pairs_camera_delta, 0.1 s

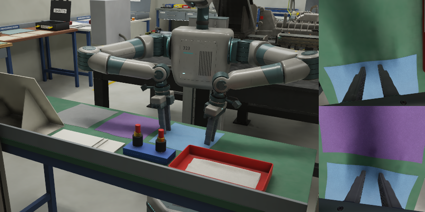R 29 106 1567, 9 96 28, 49 -29 82, 34. L 209 143 1472, -12 91 39, -49 29 -82, 33. Base. Camera 645, 1 -94 -34

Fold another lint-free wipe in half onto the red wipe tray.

R: position x=+0 y=+2 z=+1 rotation rx=+0.0 ry=+0.0 rz=-0.1 grip=-3 | L: position x=+1 y=+2 z=+0 rotation rx=+0.1 ry=+0.0 rz=+0.0 grip=-3
